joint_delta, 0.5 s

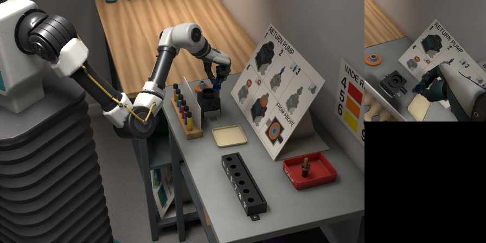R joints 14 27 113 10 -94 32, 472 -386 176, 0 0 -100, 89 -45 0, 4, tips 16 37 125, 24 56 125, 7 56 125, -10 41 60, -22 41 54. Torso joints 438. Base. Camera -806 -1240 1098, 64 51 -58, 59 -81 -6

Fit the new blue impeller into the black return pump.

R567338421373522394496t500506498i500498499m500497499r500501498l501500499 B500500500
